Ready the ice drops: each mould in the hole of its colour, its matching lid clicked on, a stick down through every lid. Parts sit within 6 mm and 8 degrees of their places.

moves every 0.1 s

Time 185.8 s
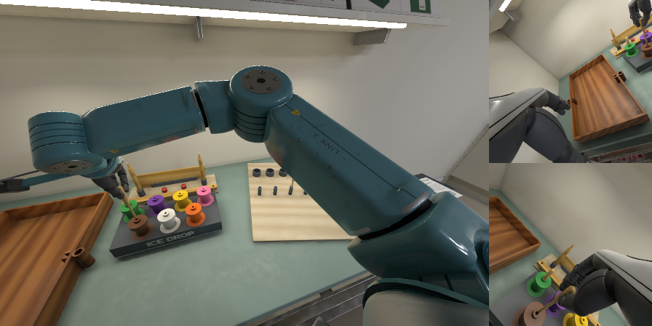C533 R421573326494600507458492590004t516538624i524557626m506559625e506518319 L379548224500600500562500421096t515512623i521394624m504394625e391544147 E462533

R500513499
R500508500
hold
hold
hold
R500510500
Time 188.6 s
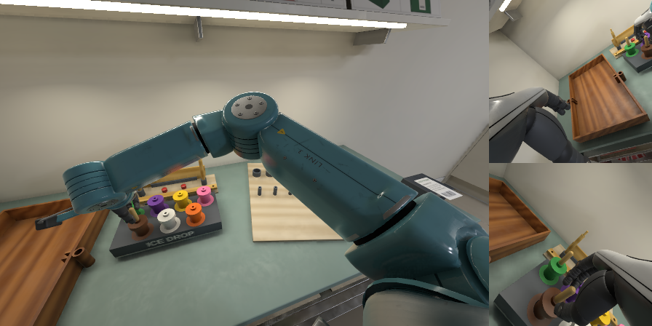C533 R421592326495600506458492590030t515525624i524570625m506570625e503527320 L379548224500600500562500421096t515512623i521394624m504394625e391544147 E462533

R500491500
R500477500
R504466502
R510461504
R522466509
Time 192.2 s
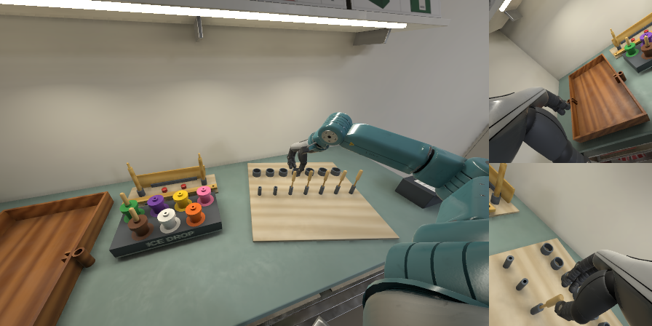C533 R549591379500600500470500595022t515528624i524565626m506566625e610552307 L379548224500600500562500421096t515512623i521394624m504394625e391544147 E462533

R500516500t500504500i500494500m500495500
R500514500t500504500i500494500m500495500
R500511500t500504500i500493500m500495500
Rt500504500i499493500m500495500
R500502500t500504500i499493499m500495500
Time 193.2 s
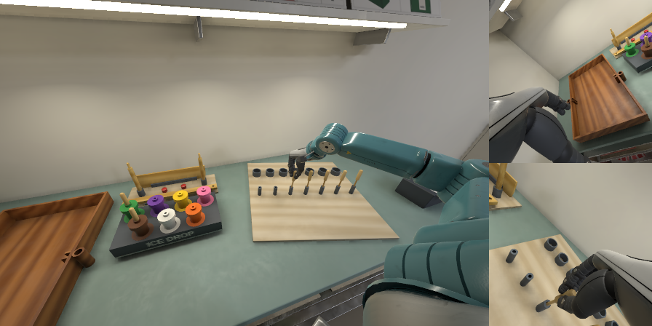C533 R549598379500600500470500595004t515536624i524552626m507558625e611552306 L379548224500600500562500421096t515512623i521394624m504394625e391544147 E462533

hold
Rm499494498
Rm499495498
hold
Ri499497499
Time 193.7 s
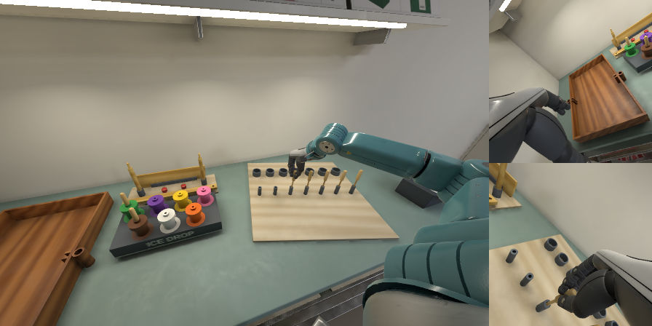C533 R549598379500600500470500595002t516537624i524551625m506558625e611552306 L379548224500600500562500421096t515512623i521394624m504394625e391544147 E462533

hold
Rt500509497i499498499
hold
hold
hold
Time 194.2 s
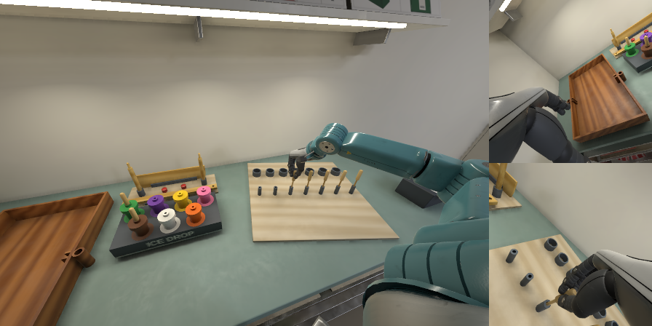C533 R549598379500600500470500595002t516537624i524552625m506558625e611552306 L379548224500600500562500421096t515512623i521394624m504394625e391544147 E462533

hold
R500489500
R500477500
R500472500
R498472499
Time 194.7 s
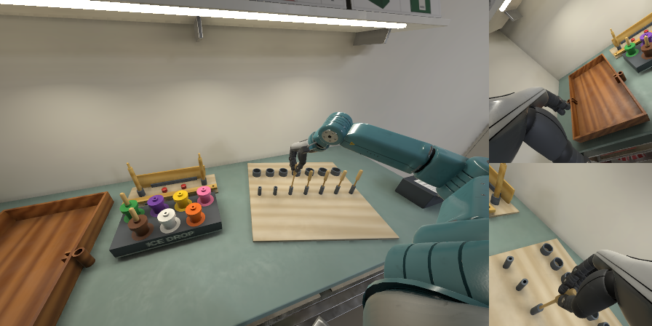C533 R549589379500600500470500595002t516537624i524552625m506558625e610552307 L379548224500600500562500421096t515512623i521394624m504394625e391544147 E462533

R488471497
R474470494
R461474491
R453479489
R449484488
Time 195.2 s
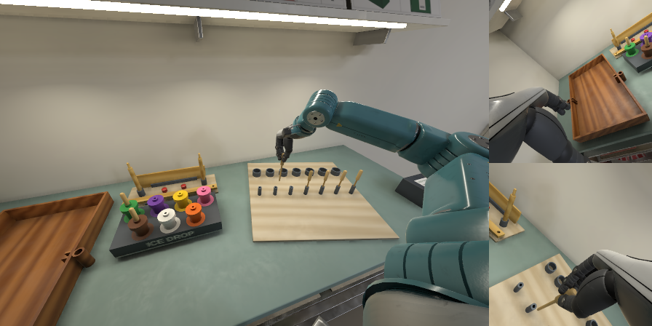C533 R534576375500600500470500595002t516537624i524552625m506558625e603543315 L379548224500600500562500421096t515512623i521394624m504394625e391544147 E462533

R447487487e469471524
R447489487e466470523
R447490487e463471521
R447492487e459472519
R446492487
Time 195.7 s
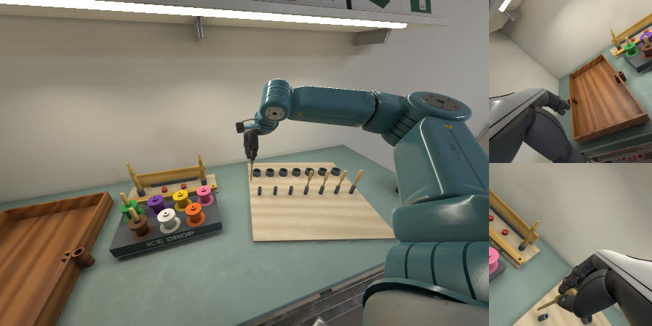C533 R503570367500600500470500595002t516537624i524552625m506558625e585528327 L379548224500600500562500421096t515512623i521394624m504394625e391544147 E462533

R447493487
R447495487
R446495488
R446495487e448483504
R446495486
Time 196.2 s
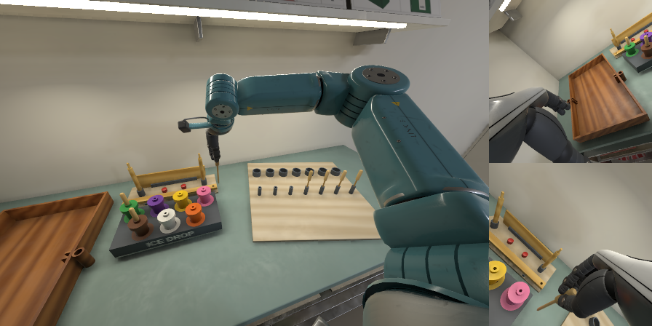C533 R477567361500600500470500595002t516537624i524552625m506558625e558518333 L379548224500600500562500421096t515512623i521394624m504394625e391544147 E462533

R447495487
R447496487
R446496487
R446497487
R446497487
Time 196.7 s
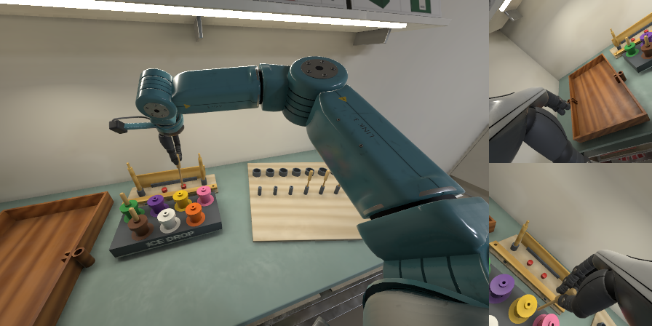C533 R446565353500600499470501595002t516537624i524552625m506558625e530515329 L379548224500600500562500421096t515512623i521394624m504394625e391544147 E462533

R448499488
R451501488
R461504491
R473507494
R486505498
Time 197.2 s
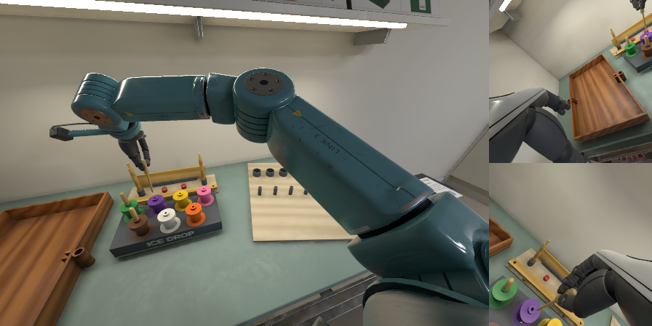C533 R425567348500600499470501595002t516537624i524552625m506558625e507519320 L379548224500600500562500421096t515512623i521394624m504394625e391544147 E462533

hold
R500500500
hold
R500501500501500500500
R499507499503500498500
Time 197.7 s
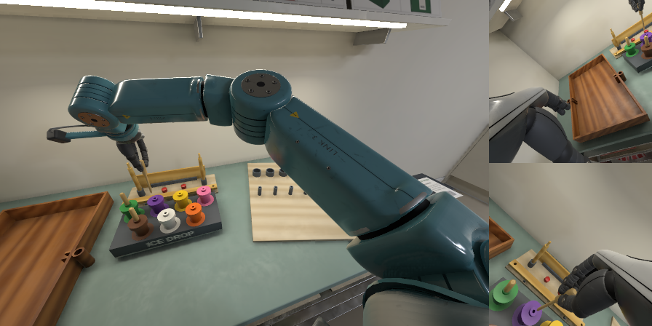C533 R425567348500600501470499595002t516537624i524552625m506558625e506519319 L379548224500600500562500421096t515512623i521394624m504394625e391544147 E462533

R498514498505500497500
R498516498504500498500
R499514499
R500513500
R500513500
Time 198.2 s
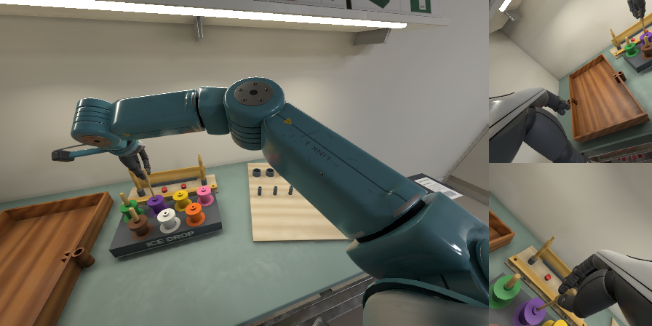C533 R424575348503600505470496595002t516537624i524552625m506558625e504522319 L379548224500600500562500421096t515512623i521394624m504394625e391544147 E462533

R500509500
hold
hold
hold
R500509500
R500519500
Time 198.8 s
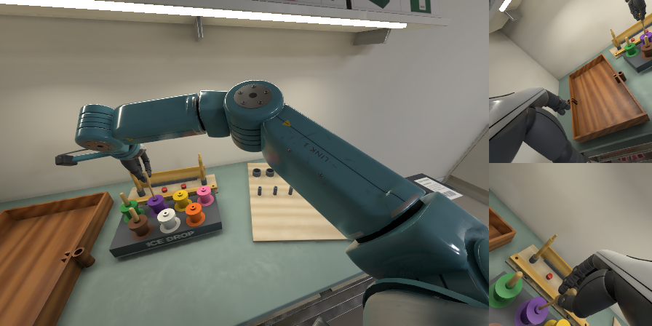C533 R424577348502600505470496595002t516537624i524552625m506558625e504523320 L379548224500600500562500421096t515512623i521394624m504394625e391544147 E462533

R500526500
R499527500
R500525500
R500521500
R500514500
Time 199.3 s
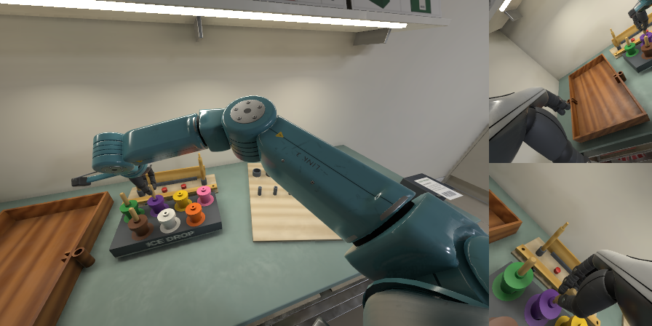C533 R424591348503600505470496595002t516537624i524552625m506558625e503530321 L379548224500600500562500421096t515512623i521394624m504394625e391544147 E462533

R500508500
R500503500
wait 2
R500500500t500504499i500499500m500497499
R500499500t500499500i500500501m500499500
Ri500501500m500501500
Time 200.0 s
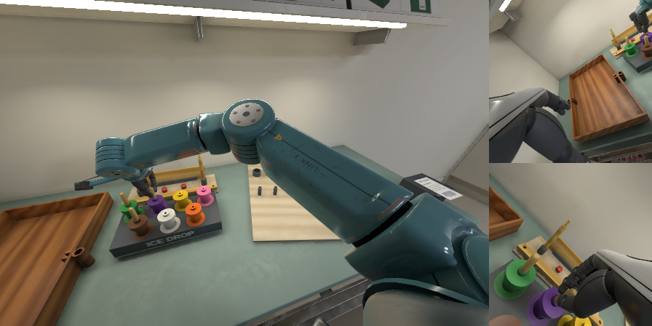C533 R424592348503600505470496595004t516536624i524552626m506559626e503530321 L379548224500600500562500421096t515512623i521394624m504394625e391544147 E462533

Rt500499500i500502500m500502500
Rt500498500i500505500m500503500
Rt500497500i500503500m500503500
Rt500491500i500513500m500508500
Rt500490500i500514499m500509499
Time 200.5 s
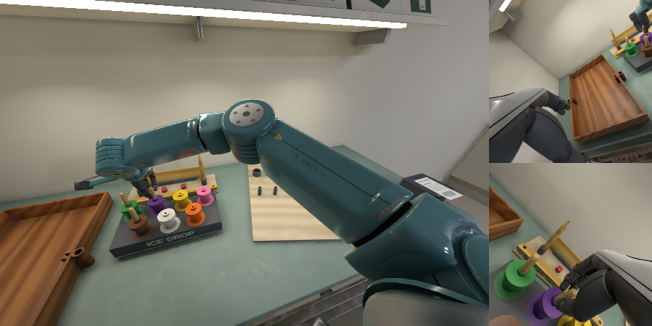C533 R424592348503600505470496595019t516530624i524561626m506566626e503530321 L379548224500600500562500421096t515512623i521394624m504394625e391544147 E462533

Ri500511500m500506500
hold
hold
R500486500i499501500
R501472500
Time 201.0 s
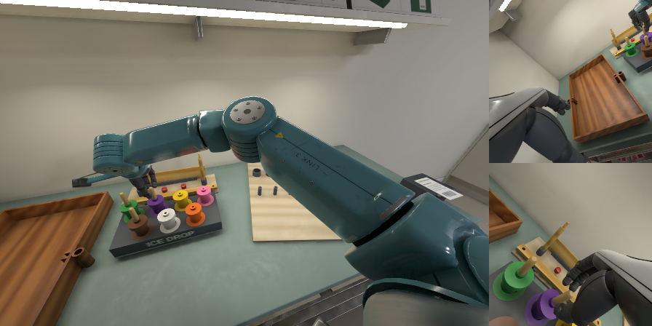C533 R424588348502600505470496595030t515524624i524570626m506570626e503529321 L379548224500600500562500421096t515512623i521394624m504394625e391544147 E462533

R506463501e506476498
R513463502e512474501
R527470506500502500500e526478509
R541481509500503500500
R549493512499504500500
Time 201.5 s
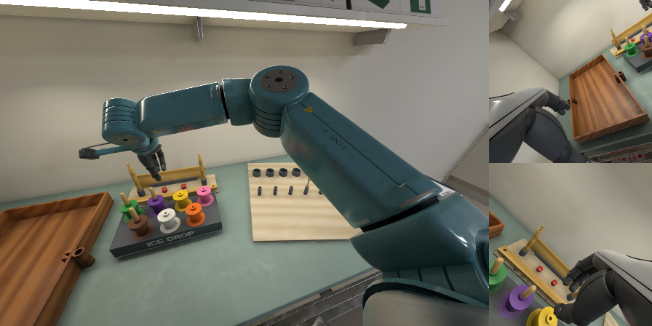C533 R437574351502600506472495596030t515524624i523570625m506570626e514518324 L379548224500600500562500421096t515512623i521394624m504394625e391544147 E462533

R553500512499505500500
R554504512499506500500
R554504512499506500500
R553505512499507500500
R553505512499507500500
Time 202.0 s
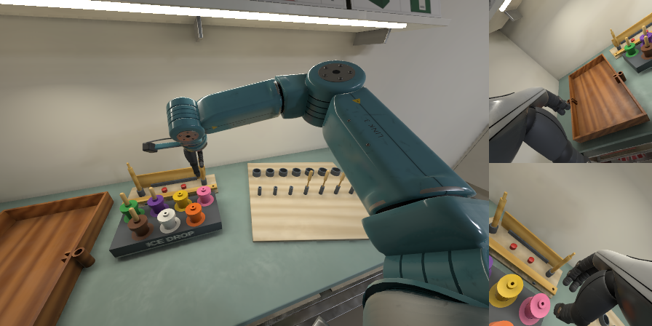C533 R466576357501600504483496599030t515524624i523570625m506570626e539516332 L379548224500600500562500421096t515512623i521394624m504394625e391544147 E462533

R553504512499507500500
R554504512499507499500
R553504512499507500500e546507498
R553505512499507500500e546508495
R553504512499508500500
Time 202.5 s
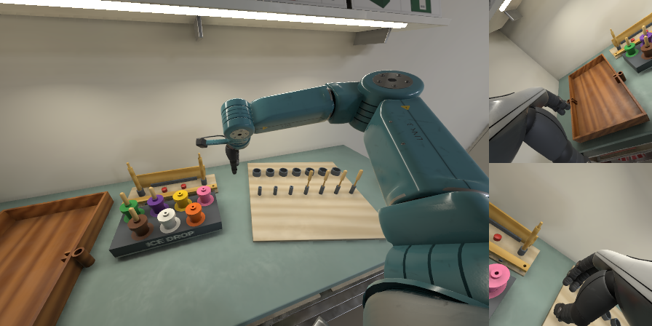C533 R494578363501600503496497600030t515524624i523570625m506570626e565520332 L379548224500600500562500421096t515512623i521394624m504394625e391544147 E462533

R553504512499508500500
R553505512499507500500
R553505512499507500500
R553504512499507500500
R553504512499507500500
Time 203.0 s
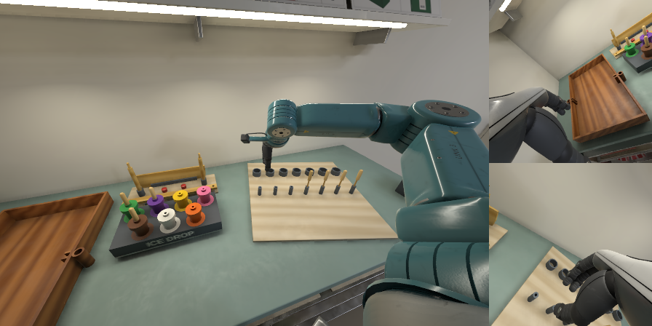C533 R520580369500600501508499600030t515524624i523570625m506570626e589531326 L379548224500600500562500421096t515512623i521394624m504394625e391544147 E462533

R553504512500506500500
R553504512500506500500
R553504512500506499500
R553504512500505499500
R552506511500504500500
